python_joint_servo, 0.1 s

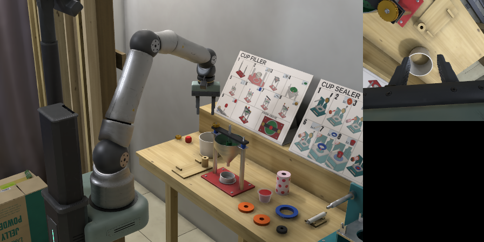R joints -25 28 -10 89 5 64 143, 564 160 243, 0 0 -100, -76 65 0, 48. Torso joints 503. Camera -679 -1346 1075, 55 73 -41, 80 -60 0
arm.servo_j([-0.429, 0.486, -0.183, 1.555, 0.096, 1.109, 2.503])
arm.gripper.move(0.048)
torso.move(0.503)

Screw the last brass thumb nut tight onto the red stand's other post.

arm.servo_j([-0.450, 0.566, -0.122, 1.493, 0.074, 1.085, 2.355])
